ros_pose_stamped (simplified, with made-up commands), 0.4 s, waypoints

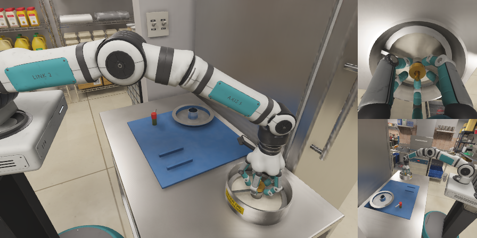R 769 -144 884, 0 0 -100, 85 -53 0, 44, tips 0 -30 147, 29 -9 147, 18 24 147, -18 24 147, -29 -9 147. Base. Camera 422 -547 1435, 17 82 -54, 98 -21 0
pose: {position: {x: 0.7693, y: -0.1436, z: 0.8843}, orientation: {x: 0.874, y: 0.486, z: 0.000, w: 0.001}}
gripper: {position: 0.0445}
thumb: {thumb_x: 0.0000, thumb_y: -0.0303, thumb_z: 0.1467}
index: {index_x: 0.0287, index_y: -0.0094, index_z: 0.1468}
middle: {middle_x: 0.0181, middle_y: 0.0244, middle_z: 0.1466}
ring: {ring_x: -0.0175, ring_y: 0.0244, ring_z: 0.1468}
little: {little_x: -0.0291, little_y: -0.0094, little_z: 0.1466}
base: {forward: 0.0000, left: 0.0000, turn_left: 0.000}

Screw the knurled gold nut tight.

pose: {position: {x: 0.7699, y: -0.1434, z: 0.8841}, orientation: {x: 0.603, y: 0.798, z: 0.000, w: 0.000}}
gripper: {position: 0.0432}
index: {index_x: 0.0283, index_y: -0.0092, index_z: 0.1466}
middle: {middle_x: 0.0173, middle_y: 0.0242, middle_z: 0.1467}
ring: {ring_x: -0.0176, ring_y: 0.0244, ring_z: 0.1469}
little: {little_x: -0.0290, little_y: -0.0093, little_z: 0.1466}
base: {forward: 0.0003, left: -0.0004, turn_left: 0.000}
